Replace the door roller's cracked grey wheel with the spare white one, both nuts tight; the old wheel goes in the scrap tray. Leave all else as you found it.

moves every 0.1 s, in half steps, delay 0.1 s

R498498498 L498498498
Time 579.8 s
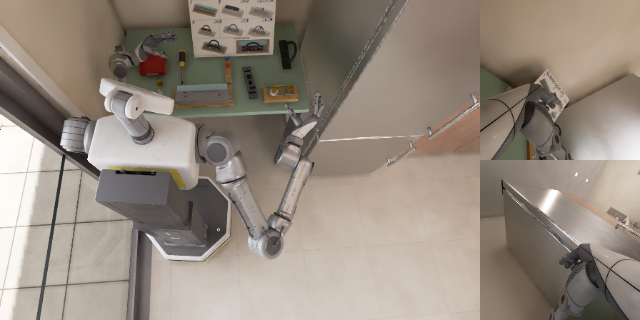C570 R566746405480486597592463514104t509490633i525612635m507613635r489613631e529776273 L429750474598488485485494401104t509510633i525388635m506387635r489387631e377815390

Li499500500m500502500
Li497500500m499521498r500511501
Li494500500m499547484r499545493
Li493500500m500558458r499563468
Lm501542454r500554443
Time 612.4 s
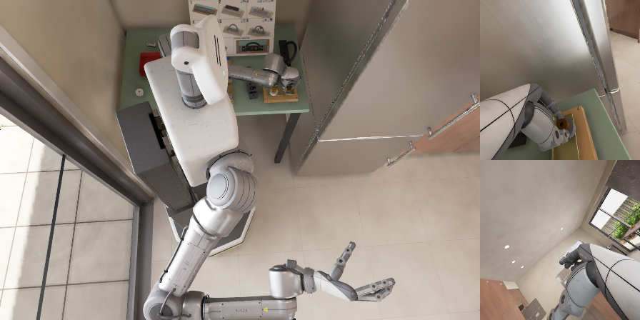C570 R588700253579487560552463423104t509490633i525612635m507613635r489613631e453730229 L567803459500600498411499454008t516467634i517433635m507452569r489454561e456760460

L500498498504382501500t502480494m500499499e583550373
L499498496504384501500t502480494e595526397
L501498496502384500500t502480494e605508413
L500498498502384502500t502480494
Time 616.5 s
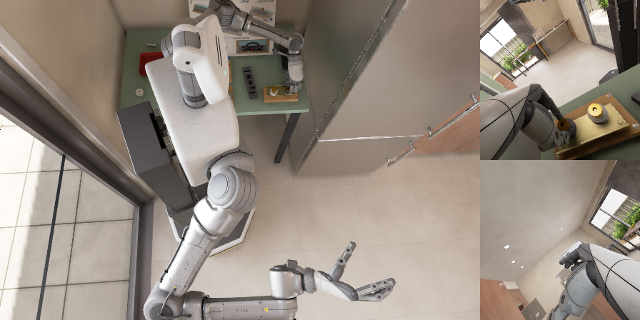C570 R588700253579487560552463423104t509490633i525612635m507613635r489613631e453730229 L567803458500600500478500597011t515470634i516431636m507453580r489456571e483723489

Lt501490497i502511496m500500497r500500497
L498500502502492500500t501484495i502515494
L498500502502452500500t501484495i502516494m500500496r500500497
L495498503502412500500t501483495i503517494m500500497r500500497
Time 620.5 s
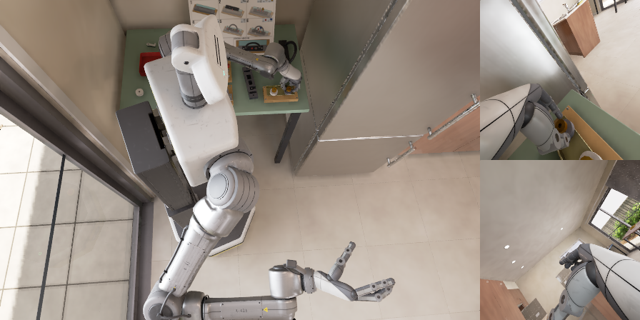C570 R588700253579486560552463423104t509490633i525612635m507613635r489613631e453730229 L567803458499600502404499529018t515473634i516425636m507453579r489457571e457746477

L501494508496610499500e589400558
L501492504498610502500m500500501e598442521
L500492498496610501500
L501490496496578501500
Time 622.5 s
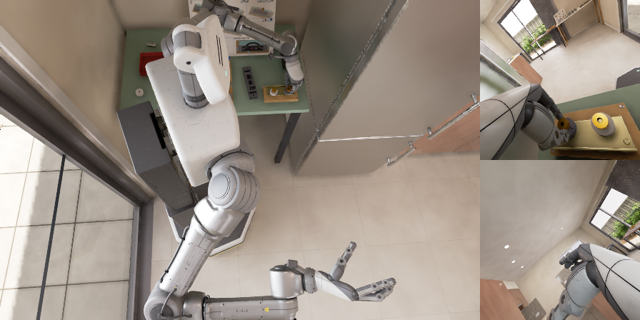C570 R588700253579487560552463423104t509490633i525612635m507613635r489613631e453730228 L567803459499600501443499582008t516467634i517433635m507453576r489456567e476724491

L496498497499388496500t502480493i503520493m500500497r500499497e405602441
L499498496501386496500t502480494m500500497r500499497
L499498496501382496500t502480494m500500497r500499497
L498498498503382496500t502480493m500500497r500499497
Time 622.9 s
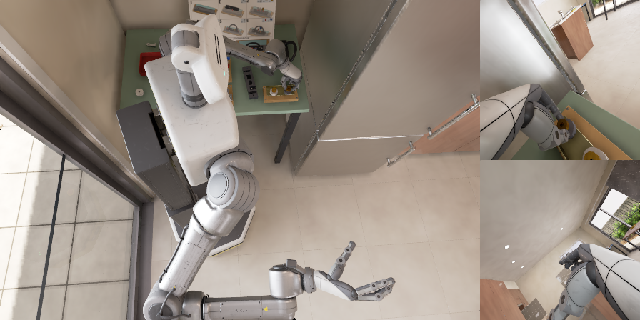C570 R588699253579487560552463423104t509490633i525612635m507613635r489613631e453730228 L567802459499600499401499516008t516467634i517434635m507453572r489456563e458742481

L498498498502382498500t502479493m500500497
L498498498502382500500t502479493m500499497r500499498
L498498498502382500500t502479493r500499499
L498498498504382501500t502479493e581550372
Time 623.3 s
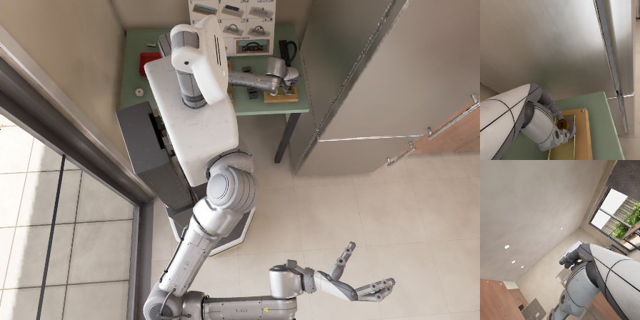C570 R588700253579487560552463423104t509490633i525612635m507613635r489613631e453730229 L567802459500600498429499429008t516467634i517434635m507452568r489454560e462768445

L498498498504382501500t501479493r500499500e597526397
L500498498502382500500t501479493
L500498498502384502500t501480494e614494417
L500496498502386502500t501479493
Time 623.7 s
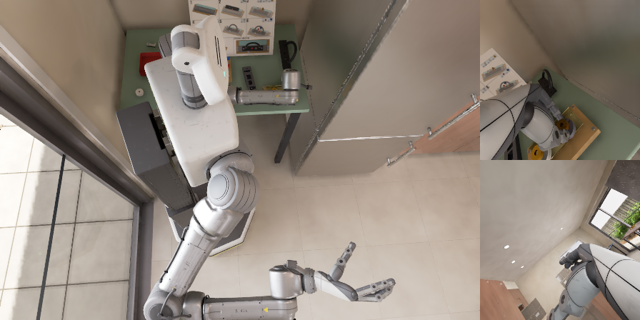C570 R588700253579487560552463423104t509490633i525612635m507613635r489613631e453730229 L567802459501600499496499400008t516467634i517433635m507452568r489453560e477772429

L501496496502418502500t501480494e588482438
L499498496502462502500t501480493
L498498498t501481494
Lt501481494
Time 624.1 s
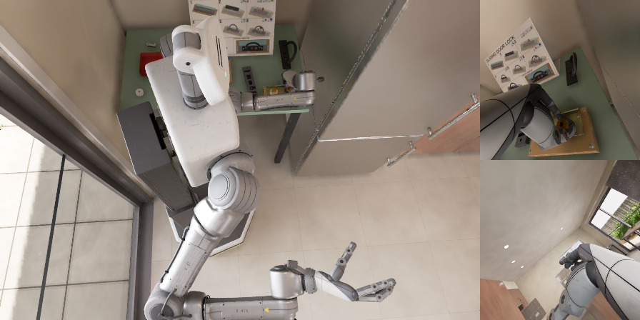C570 R588700253579487560552463423104t509490633i525612635m507613635r489613631e453730229 L567802459500600500542500409008t516466634i516432635m507452568r489453560e493769418

Lt501483495i503519494
Lt500492498i501509498
L500498500t500500499i500499500
Lt500501500
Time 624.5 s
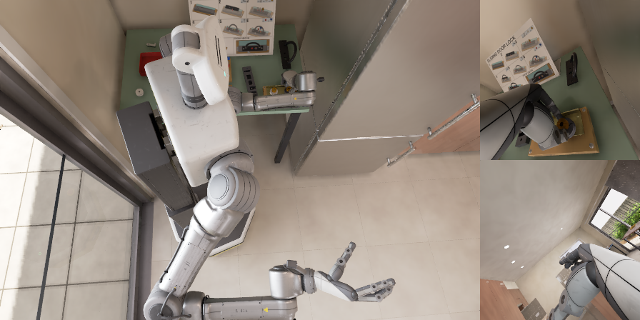C570 R588700253579487560552463423104t509490633i525612635m507613635r489613631e453730229 L567802458500600500542500409009t516467634i516431636m507452568r489453560e494769417

L498498500500502500500t500501500
L498498502500534500500t500501500i500500499
L498500502500578500500t500502500i500500499
L495500503498606500500t499505500i500496499m500500502r500501502e394518569
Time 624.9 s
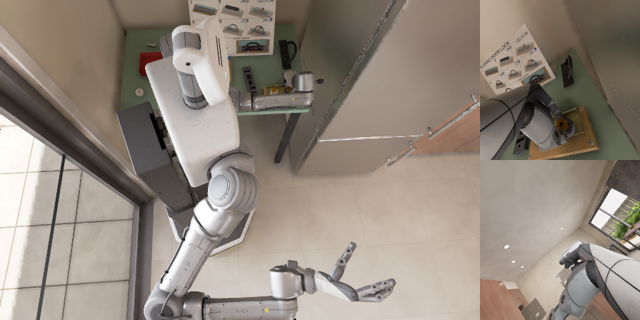C570 R588700253579487560552463423104t509490633i525612635m507613635r489613631e453730229 L567802458500600500526500403011t516468634i516429636m507452568r489453560e491769419

L496498501498614498500t499505500i500496500r500502505
L496498501498616498500m500502508r500503507e391492601
L498500502498616498500i500499500m500502508r500502507
L498498502498618500500m500501508r500501505e413456627
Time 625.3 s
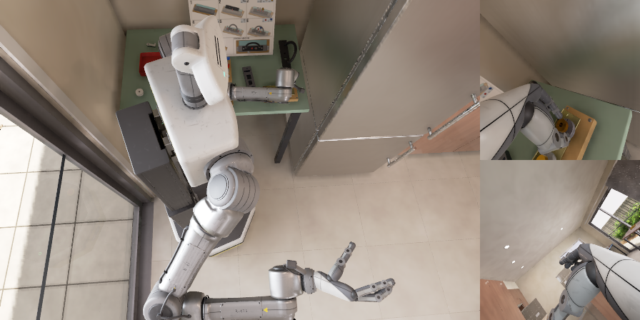C570 R588700253579486560552463423104t509490633i525612635m507613635r489613631e453730229 L567802458499600501447500415018t515473634i516425635m507453573r489456566e470771435

L498498502498616498500i500501500m500499505r500500504
L498498502498616498500m500500502
L498498502496616499500m500499502
L498496502496616499500
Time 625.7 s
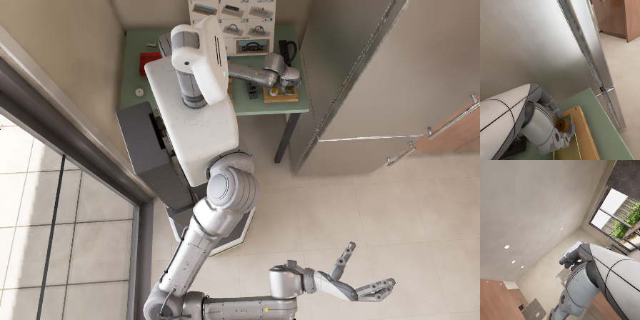C570 R588700253579486560552463423104t509490633i525612635m507613635r489613631e453730228 L567803458499600502401499483017t515473634i516425635m507454579r489456571e456759461

L497496504496614499500
L499496506496612499500
L499494508496610501500e586392566
L499492506498610502500
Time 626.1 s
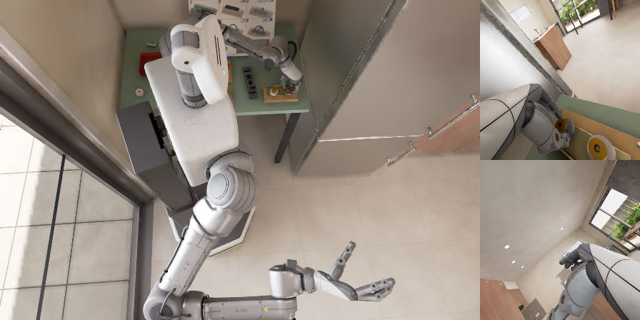C570 R588700253579486560552463423104t509490633i525612635m507613635r489613631e453730229 L567803458500600502421498561018t515473634i516425635m507453580r489456571e463733487

L500492498496612501500
L501492496496586501500
L502490498496544501500
hold
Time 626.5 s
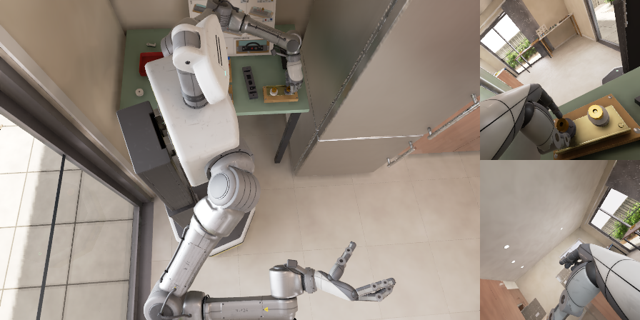C570 R588700253579487560552463423104t509490633i525612635m507613635r489613631e453730229 L567802459501600500477500597018t515473634i516425635m507453580r489456571e482724489

L498496500
hold
Lt500497500i500503500
L500500500t501496500i500505500
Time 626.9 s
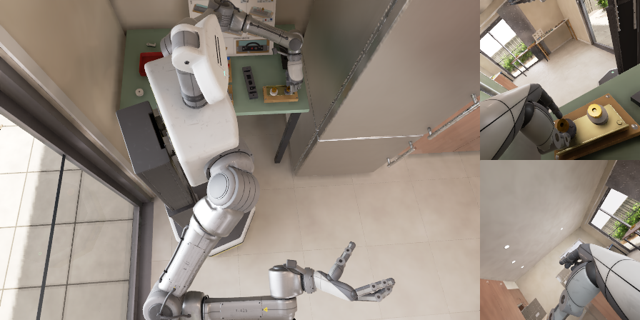C570 R588700253579487560552463423104t509490633i525612635m507613635r489613631e453730228 L567802459500600500478500598017t515473634i516426635m507453580r489456571e483724489

hold
L498500500500498500500t500497500i500505500
Lt500497500i500505500
Lt500501500i501505500
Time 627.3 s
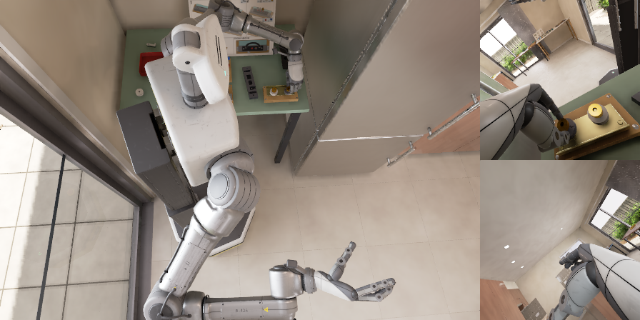C570 R588700253579487560552463423104t509490633i525612635m507613635r489613631e453729228 L567802459500600500477500597011t515469634i516431636m507453580r489456571e483724489

Lt500496499i501505498m499500499
Lt501488497i502512496m500500497r500500497
L498498500500470500500t502481494i503518493m500500496
L496500501502424500500t502481494r500500497
L494500501502396498500t502480494i503518494m500500497r500500497
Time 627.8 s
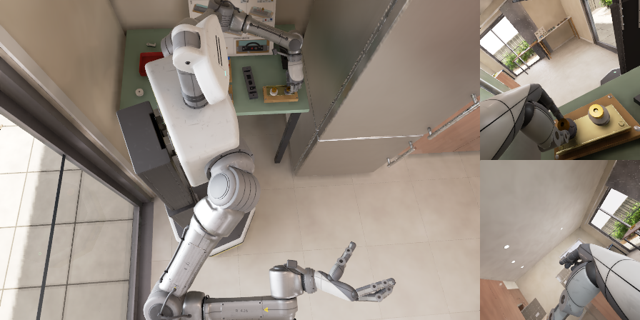C570 R589700253579487560552463423104t509490633i525612635m507613635r489613631e453729228 L567802459499600500463500593009t516468634i517434635m507452577r489456569e477724490

L494498499500390498500t502482495m500500497r500500497e398560480
L496498497499390496500t501482495m500500497r500500497
L499498496501386496500t501482494m500500497r500499497e418624412
L499498496501384496500t501482494m500500497r500499497
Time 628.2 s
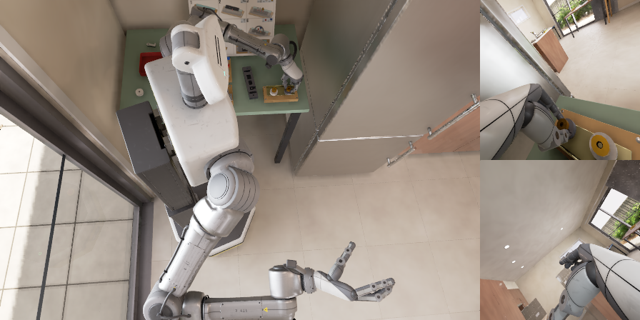C570 R588699253579486560552463423104t509490633i525612635m507613635r489613631e453730228 L567802459499600500408499539008t516467634i518433635m507452574r489456565e459741482

L498498498501382496500t502481494m500500497r500499497
L498498498502382498500t502481494m500500497r500499497
L498498498502382500500t502481494m500500497
L498498498502382500500t502482494m500499497r500499499
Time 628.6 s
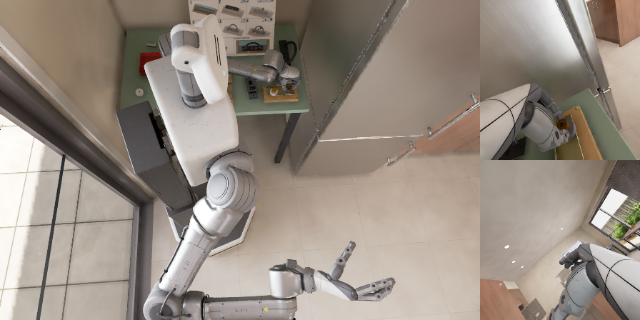C570 R588700253579487560552463423104t509490633i525612635m507613635r489613631e453730229 L567802459500600499409499458008t516467634i518434635m507452570r489455561e458764453

L498498498504382501500t502482494r500499499e580552370
L499498496504382501500t502482494e594530393
L498498498502384502500t502482494e603512411
L500498498502384502500t502482494
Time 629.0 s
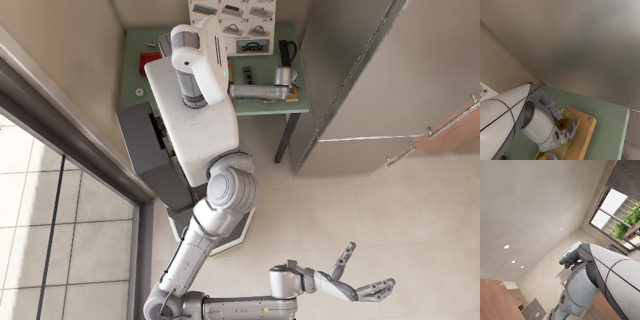C570 R588700253579487560552463423104t509490633i525612635m507613635r489613631e453730229 L567802459501600499471499404008t516467633i517433635m507451567r489454560e475772431

L500496498502382502500t502482494
L499496496502408502500t502482494
L499498496502454502500t502482494
Lt502483495
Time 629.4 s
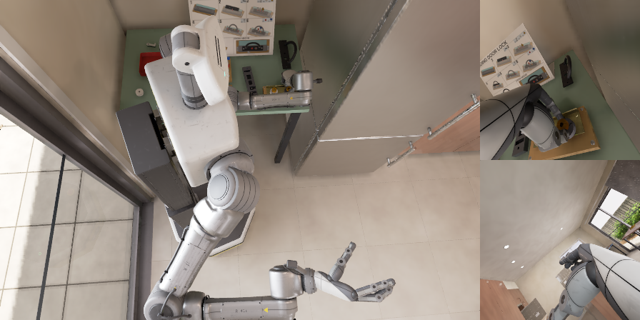C570 R588700253579487560552463423104t509490633i525612635m507613635r489613631e453730229 L567802459501600499540499408008t516466633i517432636m507451567r489454560e493769418

hold
hold
Lt501492498i501510497
Lt500500499i500501500
